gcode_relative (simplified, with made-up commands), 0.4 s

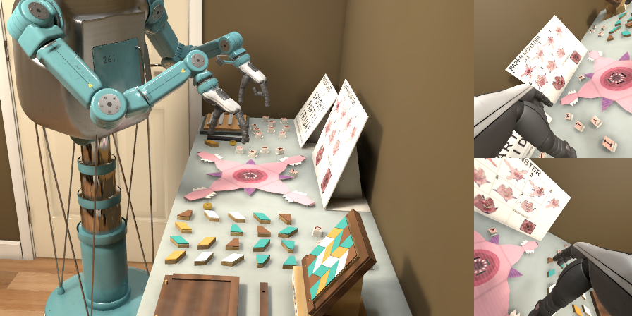R 478 51 198, 0 0 -100, 100 0 0, 96, tips 15 -12 123, 21 106 124, 4 106 125. L 368 420 189, 0 0 -100, -100 -9 0, 61, tips 15 5 124, 16 -97 125, 6 -44 74. Base. Camera 1230 -1227 733, -45 81 -38, 87 50 3

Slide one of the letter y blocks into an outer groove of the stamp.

T2 G91 G1 X-9.1 Y69.7 Z-35.9 A-0.1 B0.0 C29.9 S32.3
T2 M100 (thumb) 0.2 -15.9 0.2
T2 M100 (index) 0.1 17.4 0.2
